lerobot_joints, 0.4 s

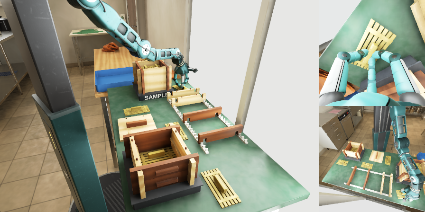R joints -2 39 41 -10 -42 -165, 645 6 26, 0 0 -100, -99 14 0, 7, tips 0 -18 151, 7 4 149, -7 4 149. Torso joints 780. Base. Camera -263 -769 562, 58 64 -50, 73 -68 -2
{"j1.pos": -1.9, "j2.pos": 39.3, "j3.pos": 41.5, "j4.pos": -9.9, "j5.pos": -41.9, "j6.pos": -164.8, "grip.pos": 5, "thumb_x.pos": 0.0, "thumb_y.pos": -18.2, "thumb_z.pos": 151.5, "index_x.pos": 7.5, "index_y.pos": 4.3, "index_z.pos": 148.8, "middle_x.pos": -7.4, "middle_y.pos": 4.2, "middle_z.pos": 149.4, "t1.pos": 780.2, "forward.pos": 0.0, "left.pos": 0.0, "turn_left.pos": 0.0}

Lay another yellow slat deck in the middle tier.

{"j1.pos": -2.0, "j2.pos": 34.4, "j3.pos": 61.8, "j4.pos": -13.9, "j5.pos": -59.0, "j6.pos": -160.8, "grip.pos": 0, "thumb_x.pos": 0.0, "thumb_y.pos": 8.5, "thumb_z.pos": 134.6, "index_x.pos": -7.4, "index_y.pos": -4.6, "index_z.pos": 138.1, "middle_x.pos": 7.5, "middle_y.pos": -4.7, "middle_z.pos": 138.6, "t1.pos": 780.3, "forward.pos": -0.2, "left.pos": 0.0, "turn_left.pos": 0.0}
